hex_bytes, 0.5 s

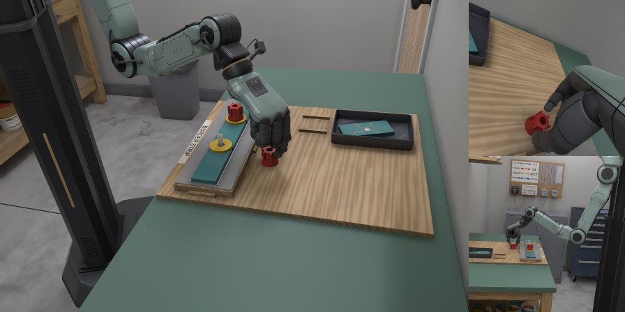R 40 497 744, 0 100 0, 61 0 -79, 25, tips 19 26 149, 19 86 150, 8 53 89, -13 49 80. Camera 555, -4 57 82, 100 7 0

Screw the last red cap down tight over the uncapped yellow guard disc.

80E8028A3800800800EB78078637F08167717EA800800800800800800
